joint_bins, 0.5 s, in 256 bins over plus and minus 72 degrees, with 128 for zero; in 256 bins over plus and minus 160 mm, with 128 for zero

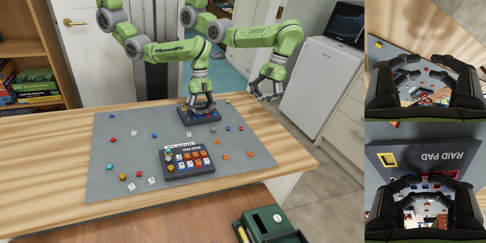R joints -46 -2 47 63 132 116 89, 462 130 38, 29 5 -96, -11 99 2, 8, tips 19 -12 131, 18 12 132, -18 5 129, -18 -5 129. L joints 31 -13 82 39 144 136 -45, 484 372 99, 13 -20 -97, 84 54 0, 17, tips 18 17 131, 18 -16 130, -18 -16 130, -18 16 130. Torso joints 731. Base. Camera 1119 -107 546, -76 18 -63, 20 98 4

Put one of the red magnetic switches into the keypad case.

128 128 128 128 128 128 128 27 128 111 139 128 152 145 128 148 142 128 108 142 128 128 128 128 128 128 128 35 128 128 128 128 128 128 128 128 128 128 128 128 128 128 128 128
